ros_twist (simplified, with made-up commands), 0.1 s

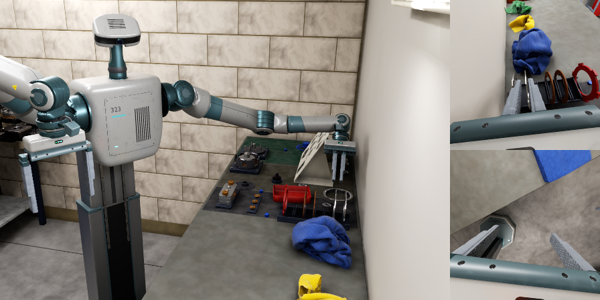R 467 -379 415, 0 0 -100, 0 -100 0, 128. L 540 688 186, 41 -59 -69, -82 -57 1, 17. Base. Camera 1428 -695 880, -71 62 -34, 66 75 1

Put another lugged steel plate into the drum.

right_twist: {linear: {x: 0.000, y: 0.000, z: 0.000}, angular: {x: 0.00, y: 0.00, z: 0.00}}
right_gripper: {position: 0.128}
left_twist: {linear: {x: 0.000, y: 0.000, z: 0.000}, angular: {x: 0.00, y: 0.00, z: 0.00}}
left_gripper: {position: 0.017}
cmd_vel: {linear: {x: 0.000, y: 0.000}, angular: {z: 0.00}}
